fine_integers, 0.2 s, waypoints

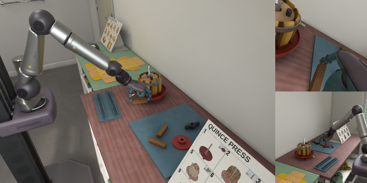R 585 -165 120, 3 -1 -100, 96 -27 3, 80, tips 15 1 124, 23 98 127, 6 95 125, -9 41 58, -21 40 52. Base. Camera 258 -1008 736, 30 79 -53, 92 -38 -5
58543,-16484,12017,24819,18880,342,8035,1513,78,12450,2313,9761,12682,602,9465,12510,-949,4089,5764,-2118,4014,5208,0,0,0

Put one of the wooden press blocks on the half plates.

60260,-13866,13929,26536,16354,286,6571,1504,1318,12528,2314,9648,12706,611,8397,12516,-1048,4171,5683,-2082,4015,5196,-5,2,0
